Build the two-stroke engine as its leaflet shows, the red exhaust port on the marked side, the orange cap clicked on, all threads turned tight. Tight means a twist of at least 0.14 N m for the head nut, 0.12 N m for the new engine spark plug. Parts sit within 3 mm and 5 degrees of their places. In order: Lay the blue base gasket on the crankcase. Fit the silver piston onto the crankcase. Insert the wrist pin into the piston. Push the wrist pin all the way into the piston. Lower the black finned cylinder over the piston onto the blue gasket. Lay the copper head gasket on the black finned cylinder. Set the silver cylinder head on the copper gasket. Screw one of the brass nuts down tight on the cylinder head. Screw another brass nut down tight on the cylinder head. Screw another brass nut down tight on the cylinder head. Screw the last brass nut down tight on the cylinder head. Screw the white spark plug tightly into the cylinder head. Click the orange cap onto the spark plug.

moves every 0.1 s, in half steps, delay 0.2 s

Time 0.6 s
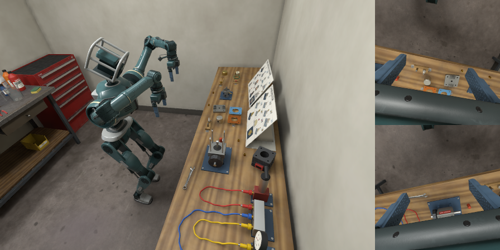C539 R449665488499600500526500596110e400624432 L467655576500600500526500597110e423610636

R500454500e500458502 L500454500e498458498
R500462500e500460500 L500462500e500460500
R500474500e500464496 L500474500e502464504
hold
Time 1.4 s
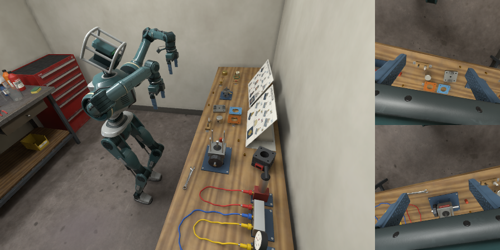C539 R449653488499600500526500596110e400610432 L467643576500600500526500597110e423596636

E496502
E480510
E459521
E448526
E458521
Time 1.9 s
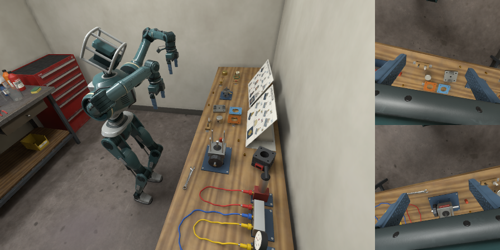C539 R449653488499600500526500596110e400610432 L467643576500600500526500597110e423596636

hold
hold
hold
hold
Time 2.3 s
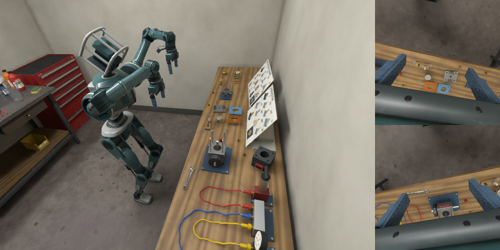C539 R449653488499600500526500596110e400610432 L467643576500600500526500597110e423596636

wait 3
L501500502
L504498507499496498500
L508494514498492499500
L512490524497488497500
L516488535497484495500e480500518
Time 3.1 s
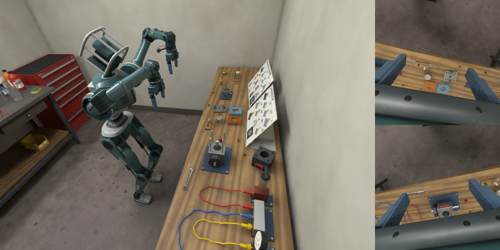C539 R449653488499600500526500596110e400610432 L467643577500600500525500597110e423596637

L518486545494480493500e473502524
L520482553492476494500e472508528
L523482562492472494500e471512531
L525484570492468492500e468516533
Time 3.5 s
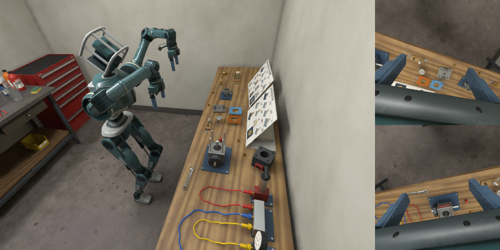C539 R449653488499600500526500596110e400610432 L470640584504600497513502599110e419597641

L523484579490466492500e464522536
L519488586486464493500e463526539
L518494592484460494500e461532541
L516500597482460496500e464538543
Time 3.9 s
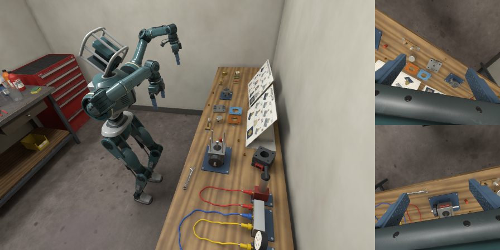C539 R449653488499600500526500596110e400610432 L475636599511599492490510599110e412601648

L514510600482460496500e468544542
L512520598481460499500e469550539
L509530597478460502500e475558538
L510542591478460504500e480562534
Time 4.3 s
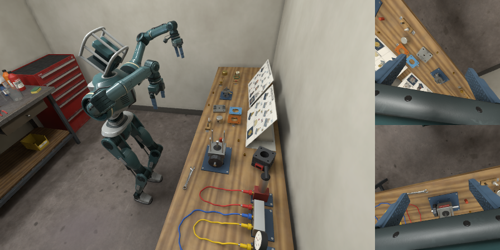C539 R449653488499600500526500596110e400610432 L479637620518597482462523590110e404609658

L511554580477464506500e489564530
L512564569477466508500e495568526
L515572556478468512500e506572521
L520576538479472514500e516570514
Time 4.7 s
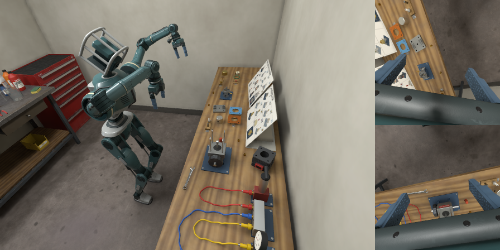C539 R449653488499600500526500596110e400610432 L481647641523593470435538567110e400627667

L525580522479478514500e523564508
L529580509483482515500e532566504
L533576493486484516500e541558499
L538572480490488517500
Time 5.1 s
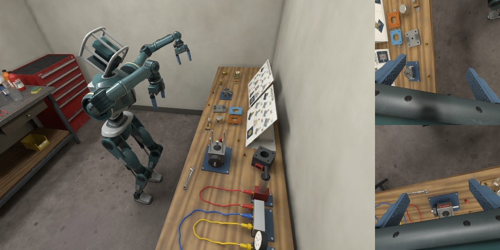C539 R449653488499600500526500596110e400610432 L485662648521589460422540548110e403638669

L542566470494490518500
Re500500500 L542558464498492517500e557532481
L543546460502494514500e556518479
L546534455506496513500e559508474
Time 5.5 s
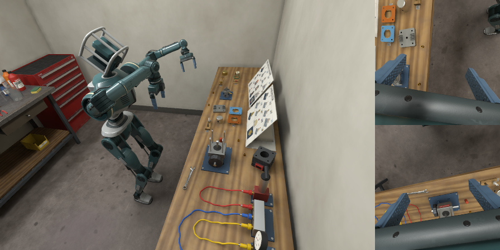C539 R449653488499600500526500596110e400610432 L493678644514588454413532537110e414650667

L545528453507498512500e558502470
L541516460511498510500e552492472
Re500502500 L536508465517496508500e549484468
Re500502500 L532498471519496507500e546478469
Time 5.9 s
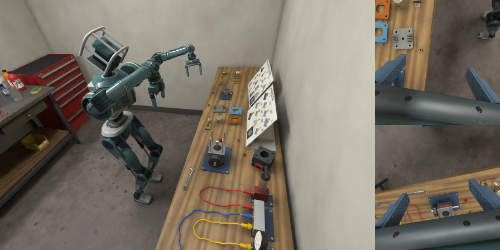C539 R449653488499600500526500596110e400610432 L504686634505591458409521535110e429652659

Re499502498 L529492478520496507500e539472469
L527488485520496505500e534468470
L525482491519494503500e532468471
L522478496519494501500e522470475
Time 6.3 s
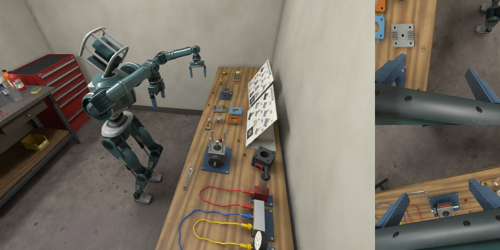C539 R449653488499600500526500596110e400610432 L510686628501595470407512534110e436647654

L516476500519494501500e517472479
L514478505519494501500e515468479
L510478508517494502500e513468480
L509478510515494500500e507476486
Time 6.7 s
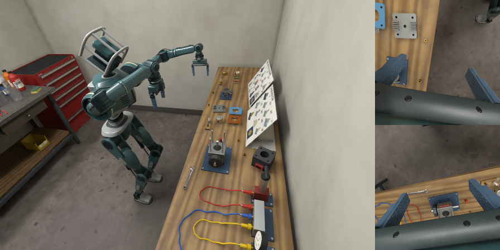C539 R449653488499600500526500596110e401610432 L515681627500599486405504531110e443639647

L506480509513494501500e507478486
L505484509510496499500
L503488505508498500500
L501492504504498501500
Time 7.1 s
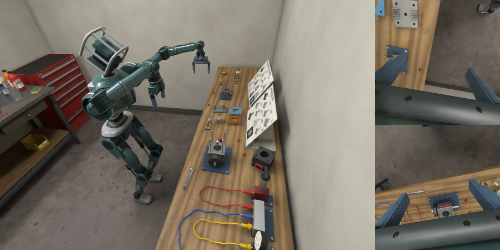C539 R449653488499600500526500596110e401610432 L517677629500600496404501527110e444635644

hold
hold
hold
B502499500
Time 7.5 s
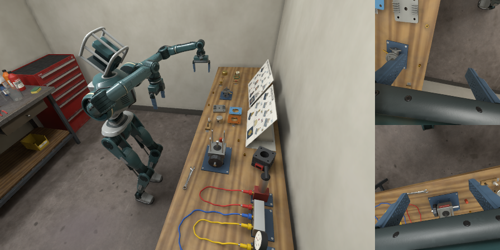C539 R449653488499600500526500596110e400610432 L517675630500600500403500526110e445634643

B509497500
B519493500
B530488500
B541484500
B548481499
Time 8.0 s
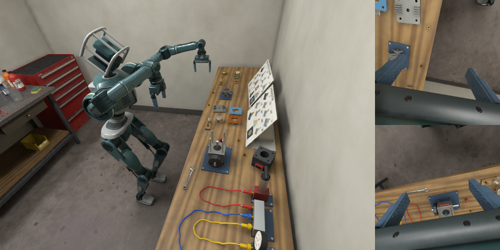C539 R452653486500600500526500596110e404610430 L520675628500600499403500526110e448634641

B554479499
B558478500
B560477500
B561476500
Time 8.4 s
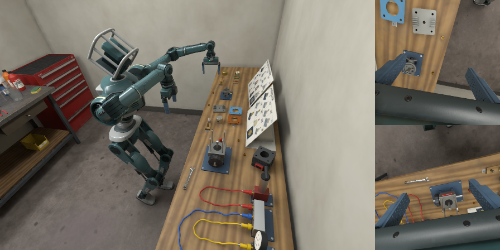C539 R469653473499600500526500596110e421610417 L538675615500600500403500526110e466634628

B559477500
B555479499
B550481499
B542484500
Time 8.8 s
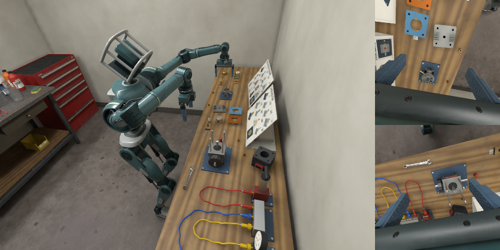C539 R495653454499600500527500596110e449610396 L564675596500600500404500526110e494634607

B534487500
B524491500
B513495500
hold
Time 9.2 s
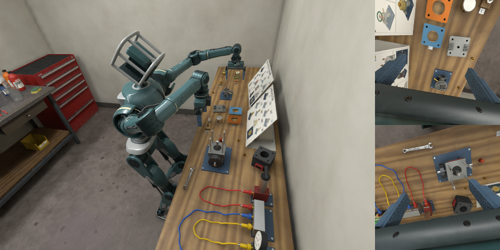C539 R509653444499600501527500596110e461610388 L578675585500600500404500526110e505634599

hold
hold
hold
hold
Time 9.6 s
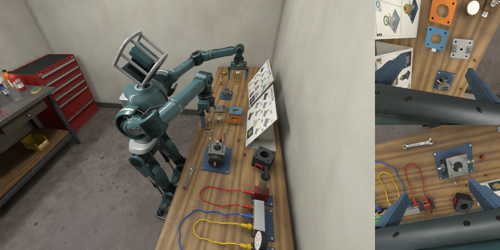C539 R512653442499600500527500596110e463610386 L581675584500600500404500526110e508634597

hold
hold
R499502488500504500500 L500510500
R497504472499508498500 L502522499
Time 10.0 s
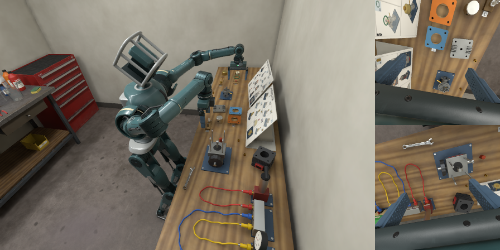C539 R512653442499600500527500596110e463610386 L581675584500600500404500526110e508634597

R493506442499516498500 L503546497
R492510415499526496500 L503568497
R489514391499534496500e438526446 L503590497
R485516376499538496500e427530445 L505606497
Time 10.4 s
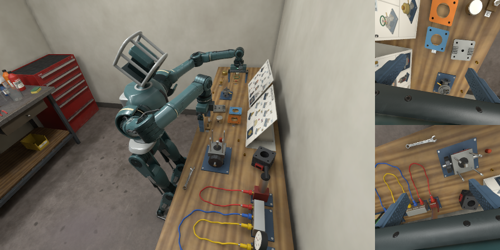C539 R511654433501600500535500594110e460612382 L581682583500600500404500526110e508636598

R484518370499538496500e426538449 L507614496500502500500
R485522367498538494500e430542457 L507614496
R485524367498540494500e432542462 L505612497
R483524368500540494500e438542469 L504606499
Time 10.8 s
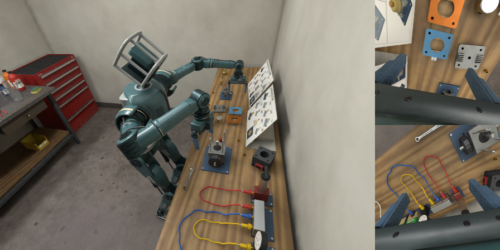C539 R508658406504600499560498580110e445619370 L583705583499600500404499527110e509643598

R484528370501540496500e448542477 L504588499
R485534369501540496500e452540482 L503570497
R487538375500538494500e459536486 L504546499501500498500
R485542384500534494500e468530490 L502526499
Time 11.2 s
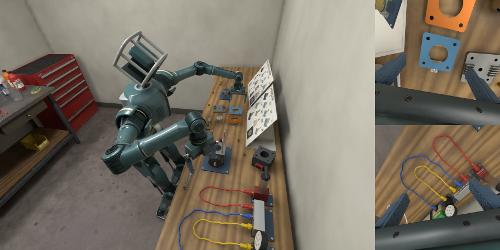C539 R505664378508600499581495559110e431628363 L583727582499600500404499527110e512652595

R487544406501528496500 L500510500
R491544430499522498500
R497534457499514498500
R499522480
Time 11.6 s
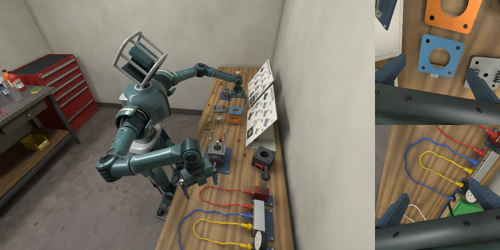C539 R502673355511599498592490538110e424635361 L584732582500600500404500527110e513654594

R500510492
hold
hold
hold
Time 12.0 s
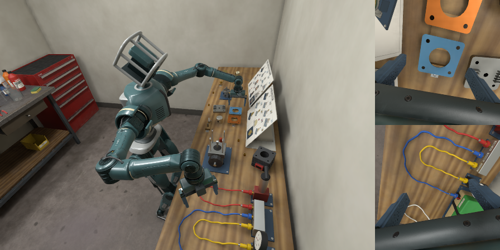C539 R502677350512599497594490534110e422638360 L584732582500600500404500527110e513654594

hold
L499504504
L498508507
L495514512
L495520512501500502500
L496534509
L497546505
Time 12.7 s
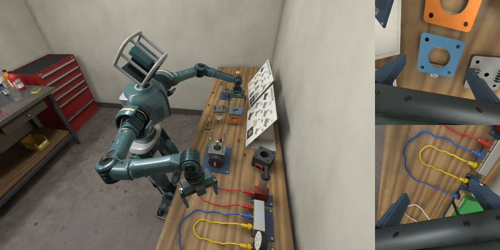C539 R502677350512599497594490534110e422638360 L583733583500600500404500527110e512655595

L499550504500498500500
L501546502
L500534500
L500520500
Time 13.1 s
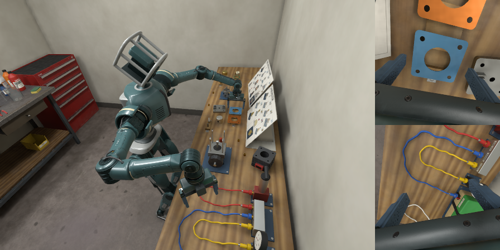C539 R502677350512599497594490534110e422638360 L582744585499600500404499527110e514661591

hold
L499502498
L500500500500500500497
hold
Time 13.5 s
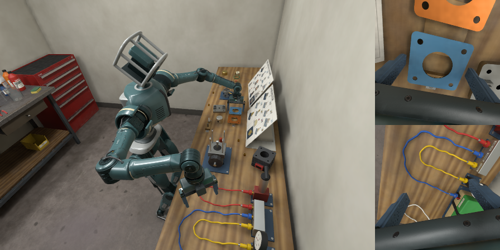C539 R502677350512599497594490534110e422638360 L582747585499600500404499527110e514663591

L500500500500500500497
hold
L500500500500500500497
hold
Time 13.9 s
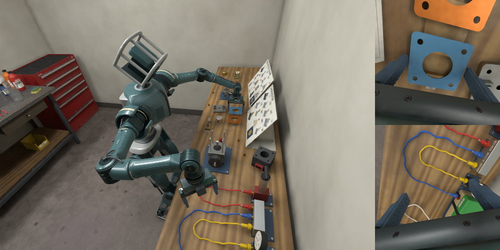C539 R502677350512599497594490534110e422638360 L582748585499600500404499527104e514663591

L500500500500500500497
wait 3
L500494500
L499486498
L497468490500504500500e495474512
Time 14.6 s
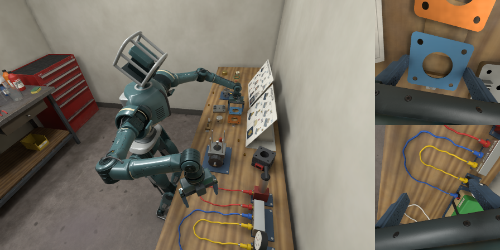C539 R502677350512599497594490534110e422638360 L582748585499600500404499527100e514663591

L493452481500508500500
L484434463500514500500
R500500500 L474422443500520500500
L468418422500528500500
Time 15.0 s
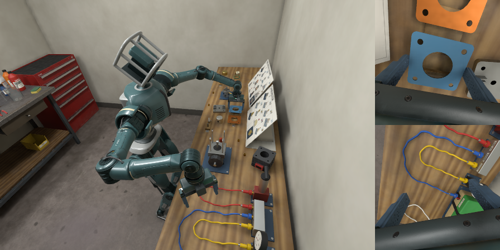C539 R502677350512599497594490534110e422638360 L582741583499600500404499529100e513658593

L462420407500534500500
L459428401501536502500e498466501
L457432396499538502500e508466490
L456436390499538502500e512468482
